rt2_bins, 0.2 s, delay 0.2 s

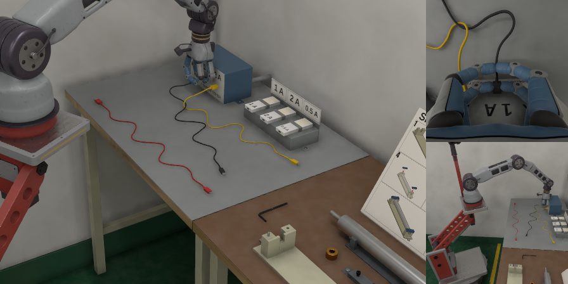R 909 -78 43, -5 3 -100, 46 89 0, 0, tips 18 -7 131, 18 5 131, -18 13 130, -18 -14 130. Base. Camera -879 -1163 1096, 74 42 -52, 51 -86 2

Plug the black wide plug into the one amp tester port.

0 128 128 128 128 128 128 231 128 109 136 128 152 140 128 148 138 128 109 138 128 128 128
